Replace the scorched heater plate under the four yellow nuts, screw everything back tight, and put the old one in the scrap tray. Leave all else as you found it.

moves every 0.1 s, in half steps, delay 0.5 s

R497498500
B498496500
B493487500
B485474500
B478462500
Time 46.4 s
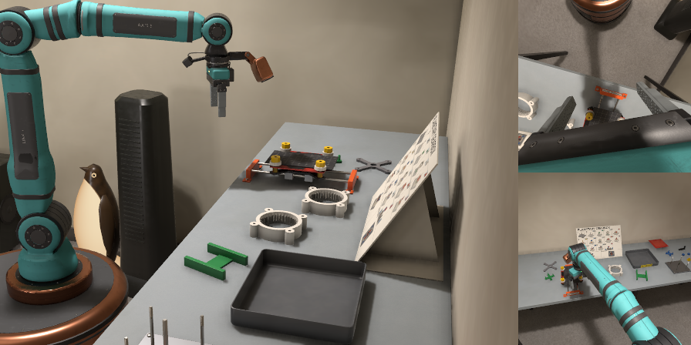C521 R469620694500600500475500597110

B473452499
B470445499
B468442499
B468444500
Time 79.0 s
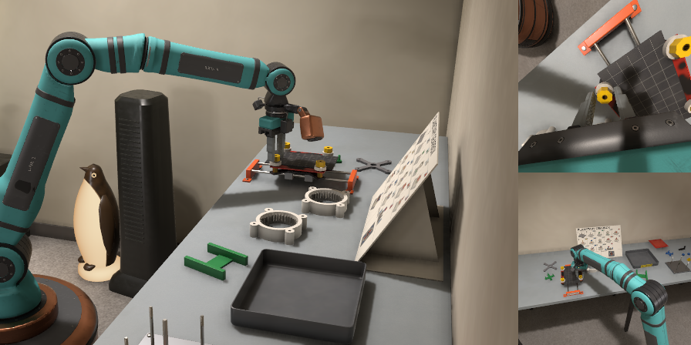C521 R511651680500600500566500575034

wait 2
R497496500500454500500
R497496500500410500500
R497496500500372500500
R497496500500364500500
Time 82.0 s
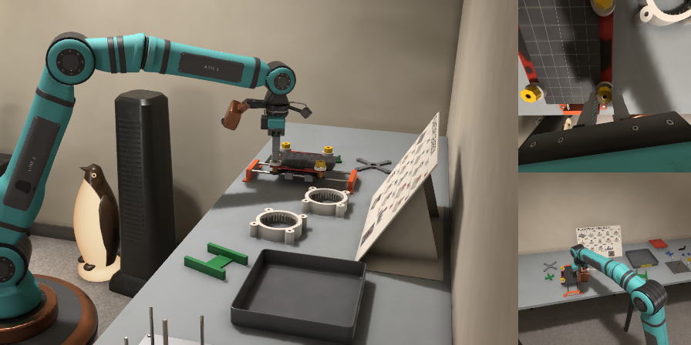C521 R511650681499600500495500400024

R498482487499516499500
R496476459500528500500
R493480427500536500500
R494486393500542500500
R494496376500544500500
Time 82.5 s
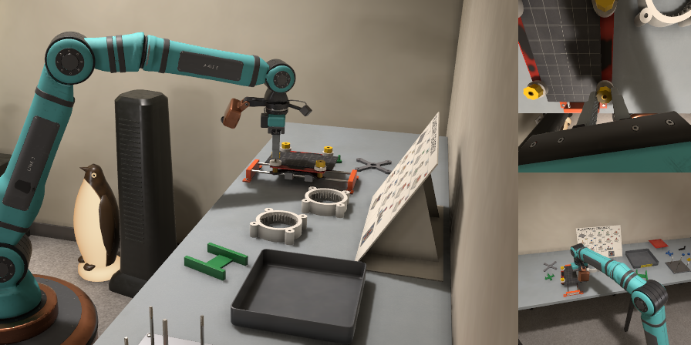C521 R511649681500600501495501400024

R494520384500546500500
R494546408500546500500
R494580446500542500500
R497600476499536499500
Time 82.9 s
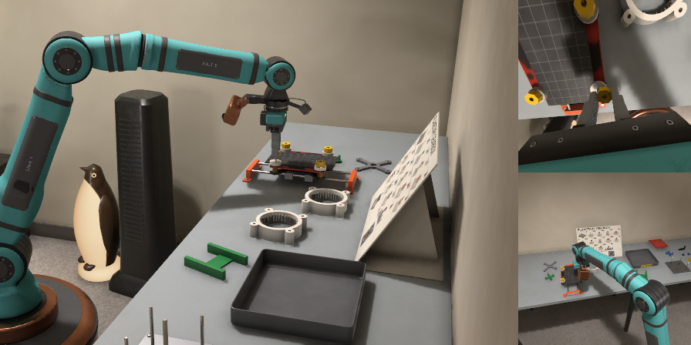C521 R511646675500600500482500402024

R497604494500524500500
R497590500
R497560500500504500500
R497536500
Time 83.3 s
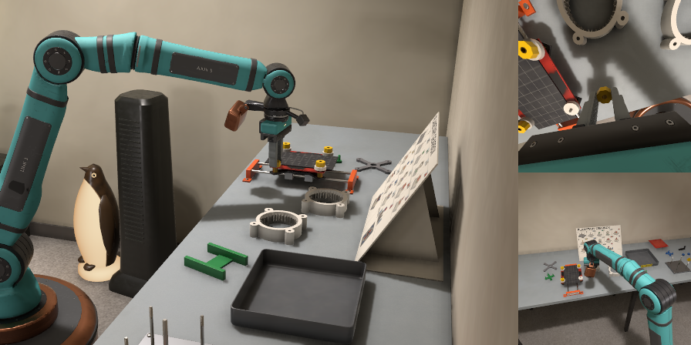C521 R510649656500600501457501410024

hold
R499504501500500500515
hold
hold
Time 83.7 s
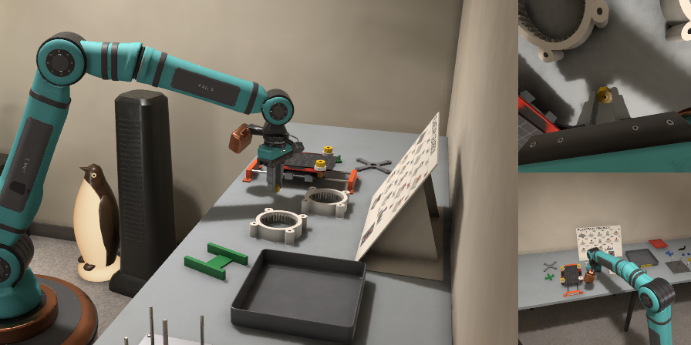C521 R510666653500600501442500418024

hold
hold
hold
R497478500
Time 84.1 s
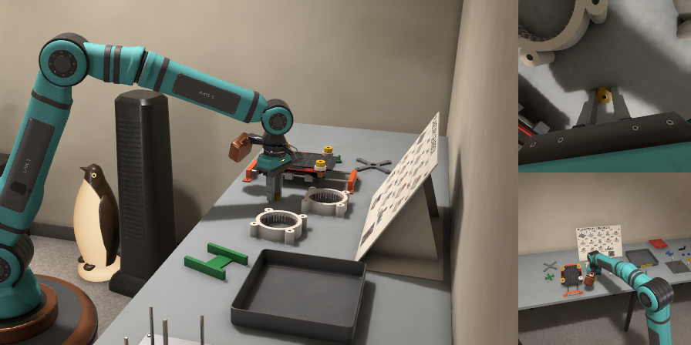C521 R510671653500600500442500419035

R497456500500502500500
R497422500500518500500
R499400501500540500500
R499390507500576500500
R501394517500604500507
R501422544500620500500
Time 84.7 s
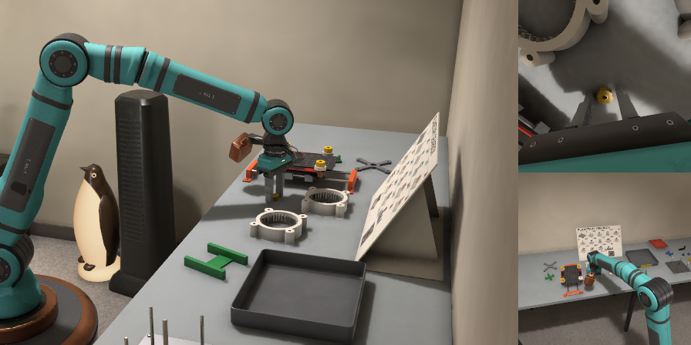C521 R510670653500600500442500419039

R501452571499624499500
R502478596499624499500
R503492605500622500500
R502502602501612499500
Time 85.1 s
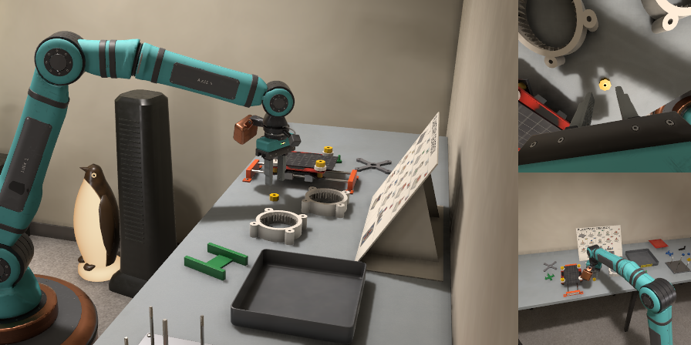C521 R510656653500600501427500432039

R502512591501600499500
R499528567501572499500
R501542538500542500500
R499544516
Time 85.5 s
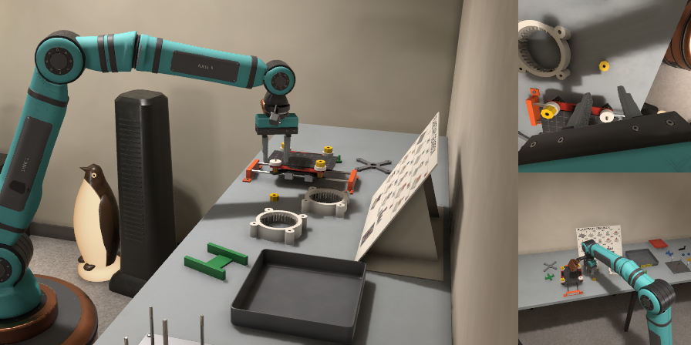C521 R511646663500600500400500496046

R500532503500504500500
R497516500
R496506499501500499481
hold
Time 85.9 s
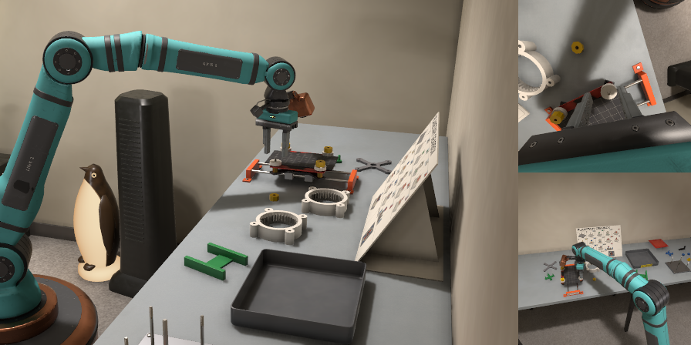C521 R511647679500600500416500554046

R499498499
hold
hold
R499496499500500500496
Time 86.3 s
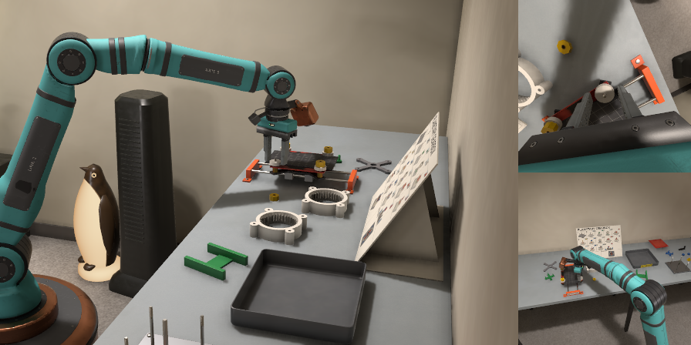C521 R511654681500600500420500560046

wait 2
R499486501500518500500
R497474500500540500500
R497456497500570500500
R492448490500592500500
R476452467500606500500
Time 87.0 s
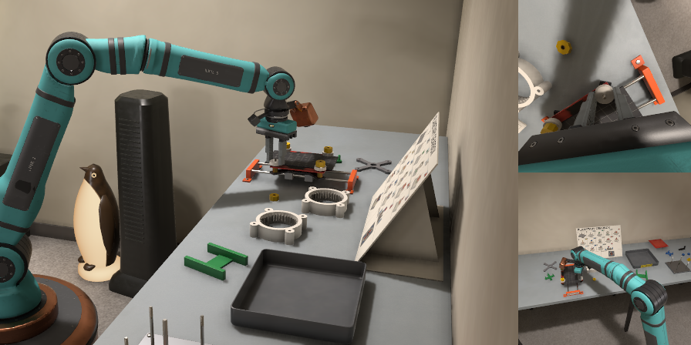C521 R511654680500600500420500560031

R454464440500610500500
R436492418500610500500
R433518413499610499500
R450564433497606500500
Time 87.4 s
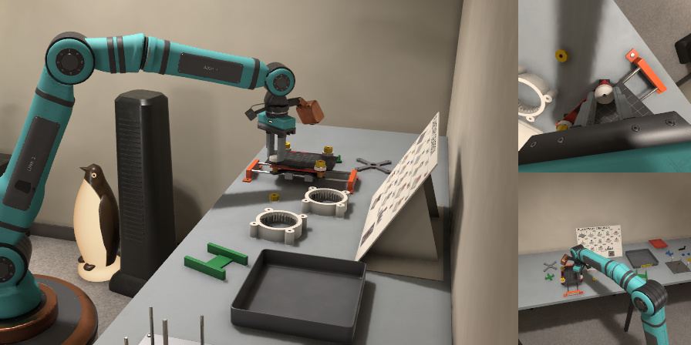C521 R511650680500600500438500579031

R471598460499596501500
R489616485499570501500
R497606497499542501500
R497574500
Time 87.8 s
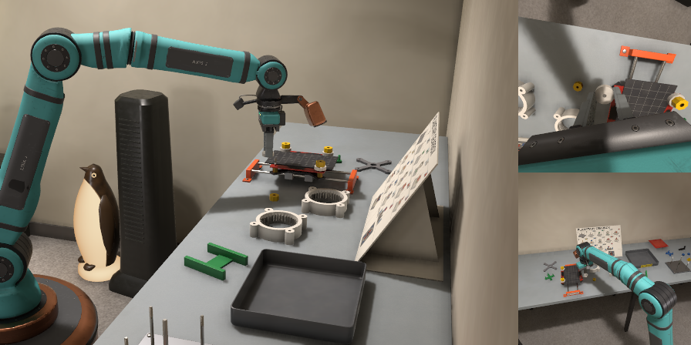C521 R504645671500600501498499600031

R496546502
R497520500
R497506500501500499515
hold
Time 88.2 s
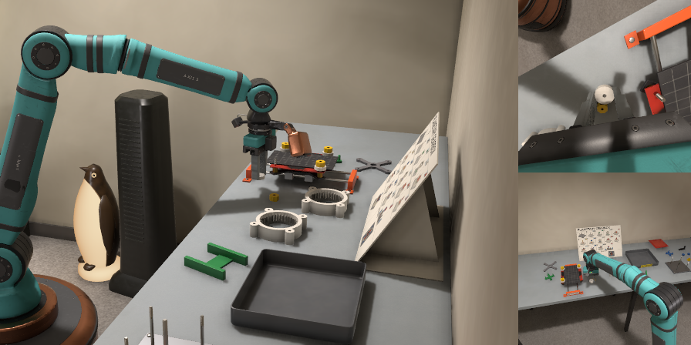C521 R499661664500600500549500587031

hold
hold
hold
hold
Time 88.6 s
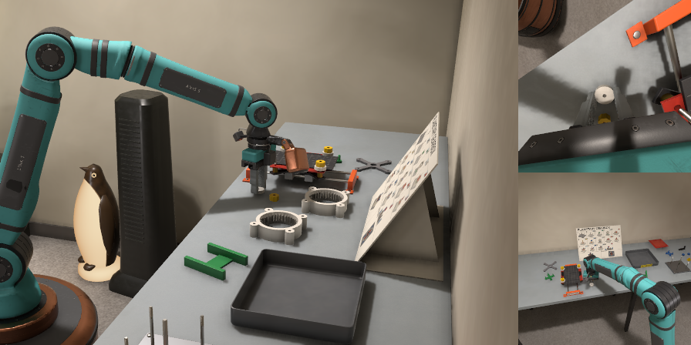C521 R499670664500600500553501585031

R499476501
R499452501500504500500
R499412501500524500500
R503388500500550500500
R521384503500582500500
R547400507500602500494
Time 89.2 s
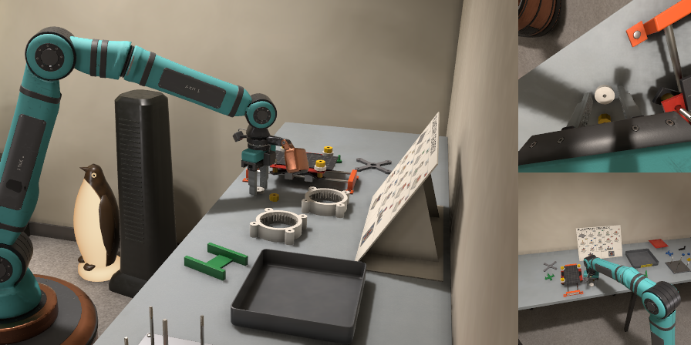C521 R499670664500600500553500585046

R587438517499616501500
R620470522499620501500
R640492527499622501500
R647500528500622500500
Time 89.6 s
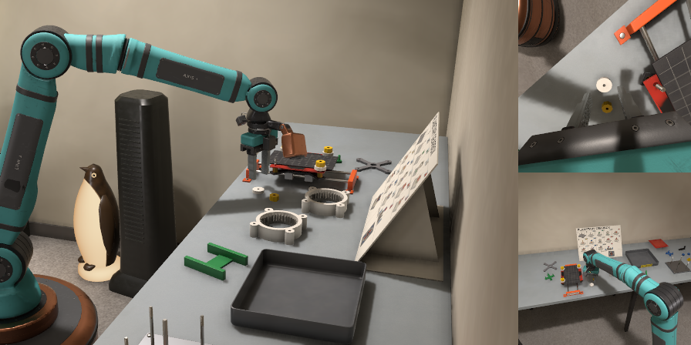C521 R499656664500600500566500575046

R640502527500616500500
R630508523501606499500
R597522518501580499500
R560536511501550499500
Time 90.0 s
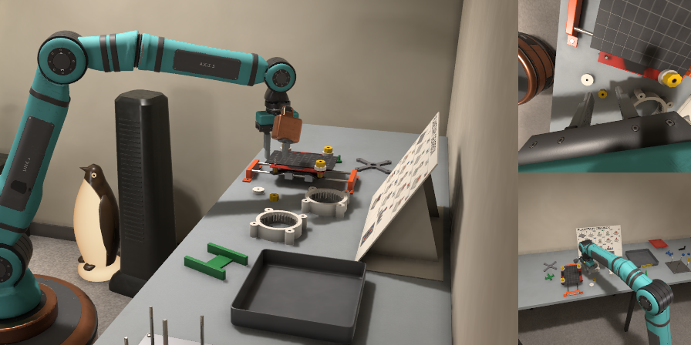C521 R514645666500600500598500517040

R524536506500522500500
R506528503
R500514500
R500504500500500500471
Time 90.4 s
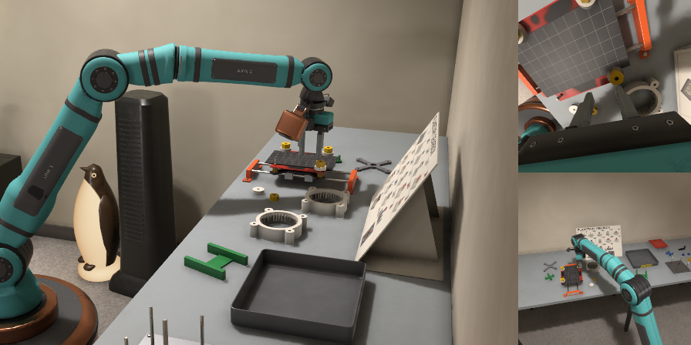C521 R538646671499600500588500452040

hold
R499498501
hold
hold
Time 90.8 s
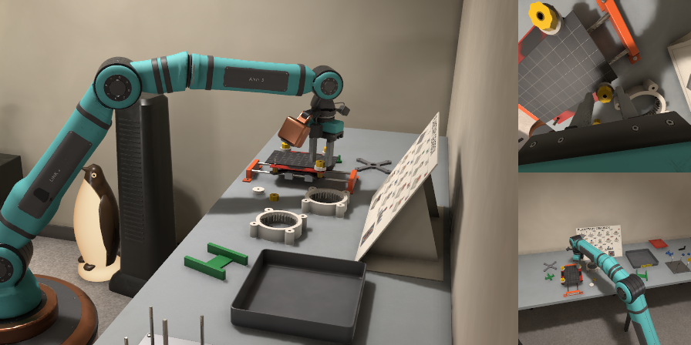C521 R543652672499600500580500439040

hold
R499498501500454500500
R497498500500410500500
R497498500501370499500
R499498501501362499500
R499498501500360500500
R499498501500362500500
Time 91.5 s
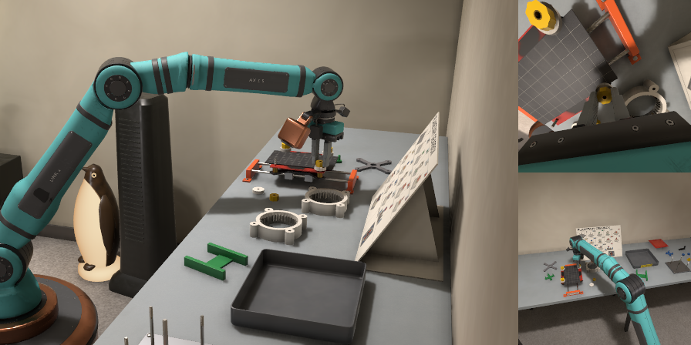C521 R543652672499600500580500439024

R499498501501362499500
R499498501500362500500
R499498501500360500500
R499498501500360500500
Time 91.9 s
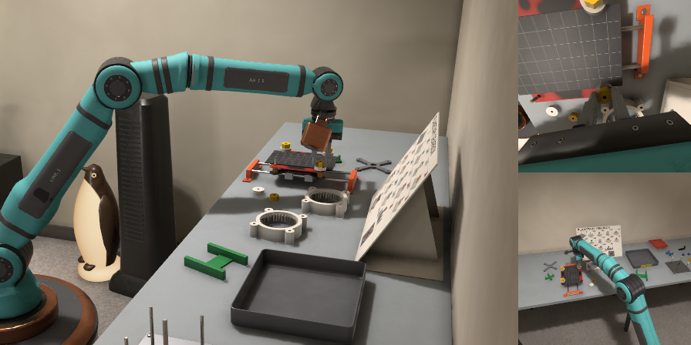C521 R543652672499600500600501496024

R499498501500362500500
R499498501500362500500
R499498501500362500500
R499498501500362500500
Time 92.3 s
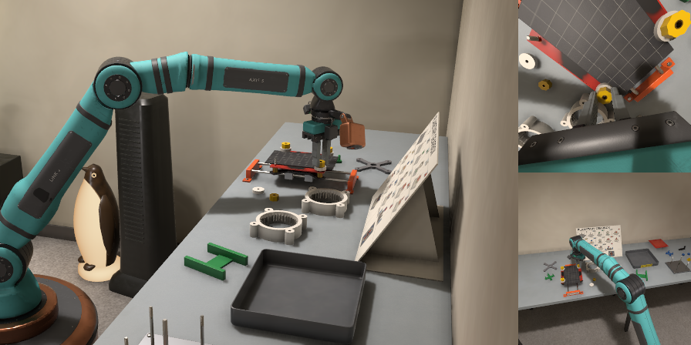C521 R543652672500600499571501570024

R499498501500362500500
R499498501500362500500
R499498501500362500500
R499498501500362500500
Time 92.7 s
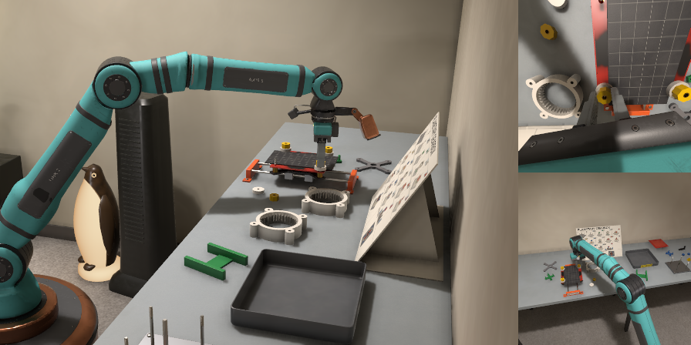C521 R543652672500600500498500600024

R499496501500362500500
R499496501500360500500
R499496501500360500500
R499496501500362500500
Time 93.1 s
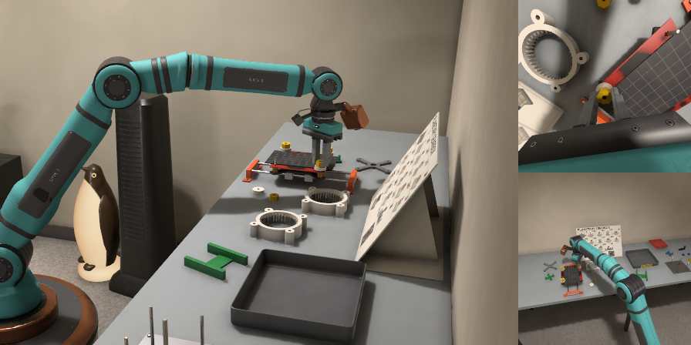C521 R543652672500600500425500567024

R499496501500362500500
R499496501500362500500
R499496501500364500500
R499496501500390500500
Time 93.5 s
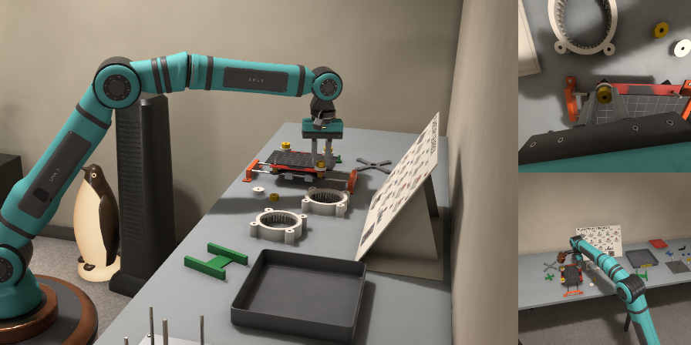C521 R543652672500600500400500491024

R499496501500424500500
R499496501500462500500
R499498501500484500510
hold
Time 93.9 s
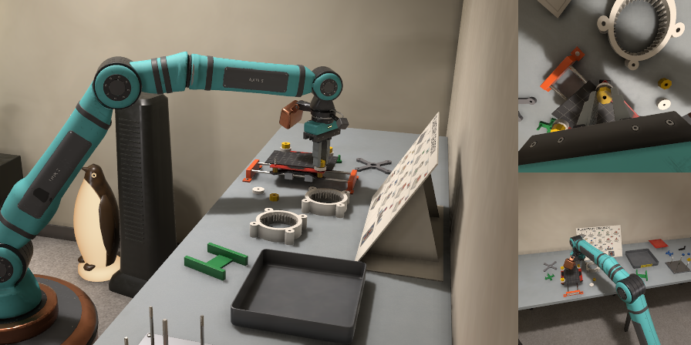C521 R543652672500600500439500421024

hold
R497496500
R497496500500504500500
R497496500500536500500
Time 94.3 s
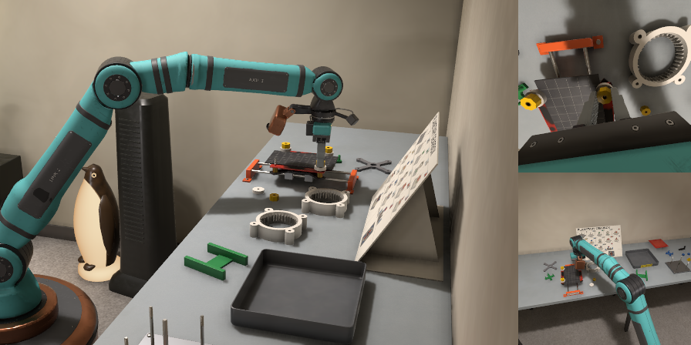C521 R543652672500600500487500401024

R497496500500580500500
R497496500500618500500
R497496500500632500500
R499498499500636500500
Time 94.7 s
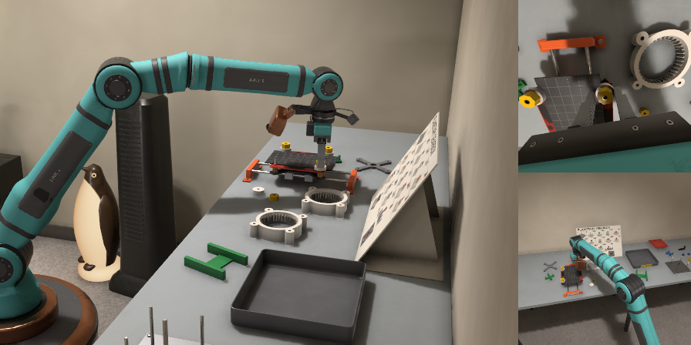C521 R543652672500600500489500401034

R500498500500636500500
R499498499501636499500
R497496500500636497500
R497496500500636497500
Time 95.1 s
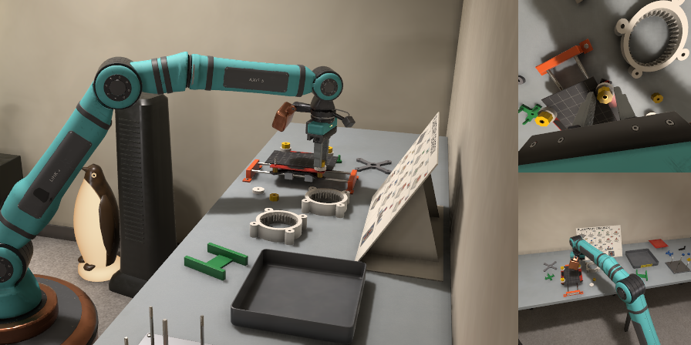C521 R543652672500600500446500416034

R499496501500636500500
R499498501500636500500
R497498500500636500500
R497498500499636499500
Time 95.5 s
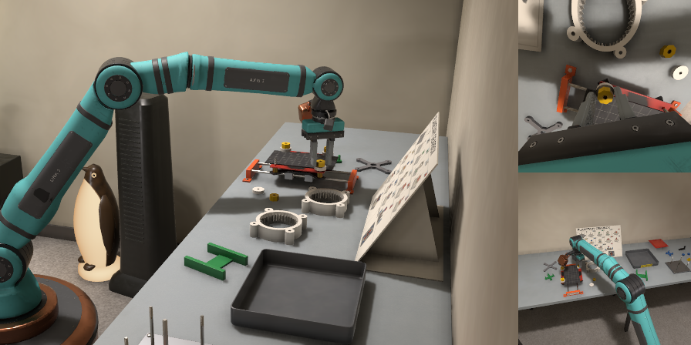C521 R543652672500600500402500480034

R497496500499636499500
R497496500499636499500
R497496500500636500500
R497496500500636500500
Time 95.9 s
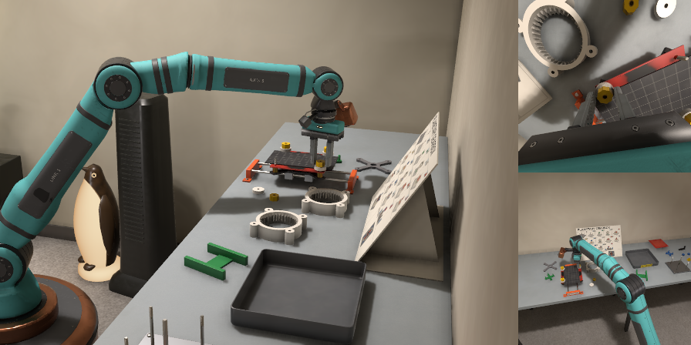C521 R543652672500600500418500557034

R499498501500636500500
R499498501499636499500
R499498501499636499500
R497496500499636499500
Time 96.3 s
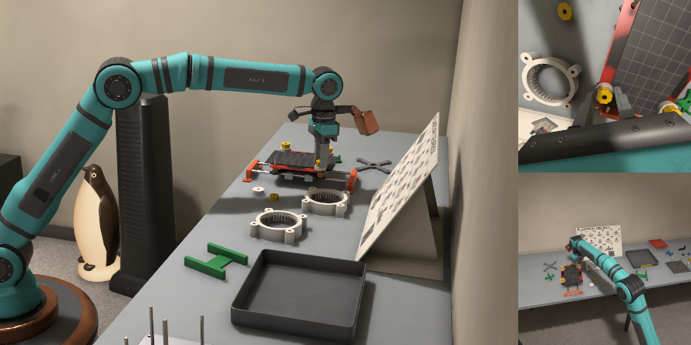C521 R543652672500600500485500599034

R497496500500636500500
R497498500500636500500
R500498500500636500500
R500498500500636500500
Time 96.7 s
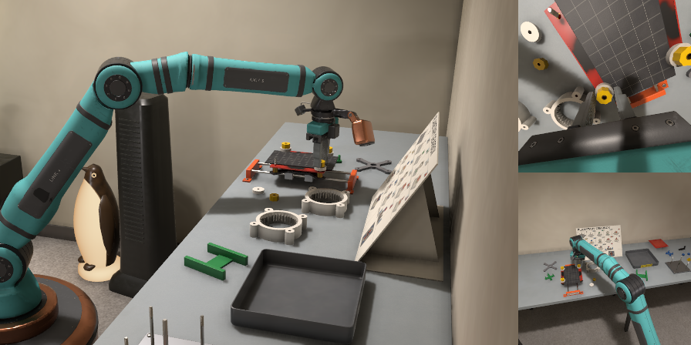C521 R543652672500600500561500580034

R499496501500636500500
R497496500501636501500
R497496500501612501500
R499498499501570501500
